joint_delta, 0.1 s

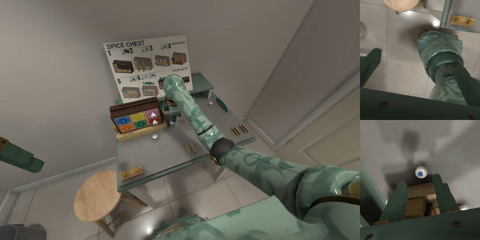R joints 49 -3 -22 83 65 -143 -8, 575 -102 896, 21 1 -98, -98 3 -21, 38. L joints 147 69 -109 136 161 -119 106, 307 275 1125, 0 0 -100, 0 -100 0, 110. Torso joints 312. Base. Head -16 48. Camera 152 -21 1345, 64 -18 -74, -27 -96 0

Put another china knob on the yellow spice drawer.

R574472519347549461464500 L500500500500501500500500 B500500500 E501500
